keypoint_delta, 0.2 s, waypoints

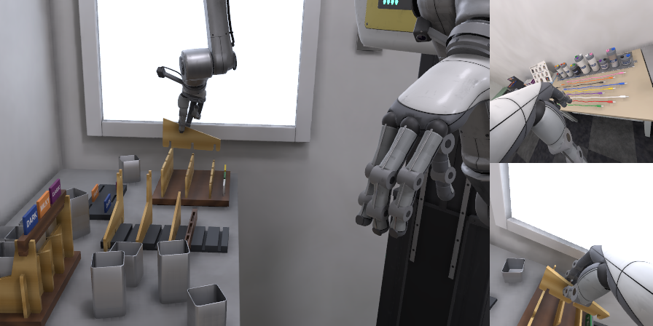R -166 366 1423, -20 98 2, 10 0 99, 1, tips 17 40 134, 26 58 135, 7 58 135, -11 47 60. L 172 188 469, 0 100 0, 75 0 66, 104, tips 9 10 133, 25 -112 135, 6 -113 135, -11 -113 131. Base. Camera 560, 1 31 95, 100 -4 0

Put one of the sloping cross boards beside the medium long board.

R491512527502501499498501490t501513495i498493497m500493497r500499500 L501500500499500499499500499 B500500501
